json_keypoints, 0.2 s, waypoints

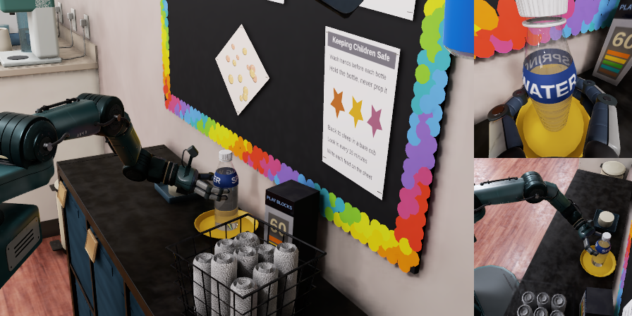R 582 -379 116, 9 -96 -26, -100 -9 0, 56, tips 0 -38 122, 10 33 123, -10 32 123. Camera -707 -556 709, 93 10 -36, 12 -99 1
{"arm": {"points": [571.8, -263.5, 147.3, 620.1, -375.6, 116.4, 544.0, -382.3, 116.1], "thumb": [0.0, -38.3, 122.2], "index": [9.7, 32.7, 122.8], "middle": [-9.7, 32.4, 123.0]}}

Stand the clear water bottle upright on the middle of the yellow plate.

{"arm": {"points": [573.2, -263.2, 147.0, 620.0, -375.6, 115.3, 545.2, -381.6, 115.2], "thumb": [0.0, -39.3, 122.2], "index": [9.7, 33.8, 122.8], "middle": [-9.7, 33.4, 123.0]}}
